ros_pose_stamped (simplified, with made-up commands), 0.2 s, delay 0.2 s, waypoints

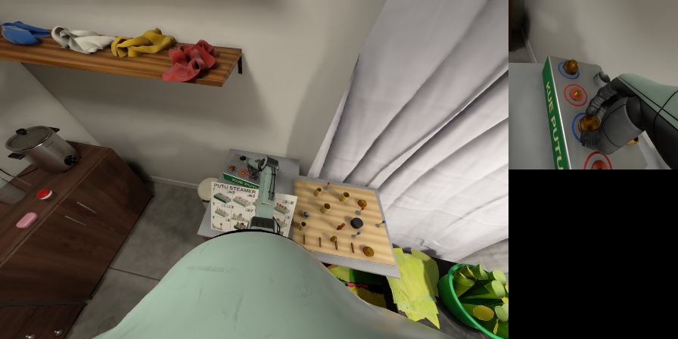R 722 -29 882, 0 1 -100, 93 36 1, 31, tips 20 30 149, 31 81 150, 8 81 150, -13 49 76. Base. Camera 103 30 1767, 60 -6 -80, -7 -100 2
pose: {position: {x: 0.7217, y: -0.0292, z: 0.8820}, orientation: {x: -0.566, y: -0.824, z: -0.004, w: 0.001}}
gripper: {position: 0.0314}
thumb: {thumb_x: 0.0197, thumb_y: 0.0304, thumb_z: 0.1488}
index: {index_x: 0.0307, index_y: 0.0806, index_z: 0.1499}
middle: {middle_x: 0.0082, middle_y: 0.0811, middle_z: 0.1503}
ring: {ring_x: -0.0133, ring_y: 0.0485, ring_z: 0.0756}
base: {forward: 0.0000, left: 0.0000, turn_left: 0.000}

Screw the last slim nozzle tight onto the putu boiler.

pose: {position: {x: 0.7222, y: -0.0296, z: 0.8812}, orientation: {x: -0.727, y: -0.687, z: -0.002, w: -0.001}}
gripper: {position: 0.0169}
thumb: {thumb_x: 0.0207, thumb_y: 0.0453, thumb_z: 0.1448}
index: {index_x: 0.0297, index_y: 0.0737, index_z: 0.1479}
middle: {middle_x: 0.0077, middle_y: 0.0719, middle_z: 0.1473}
ring: {ring_x: -0.0133, ring_y: 0.0496, ring_z: 0.0713}
base: {forward: 0.0000, left: 0.0000, turn_left: -0.001}
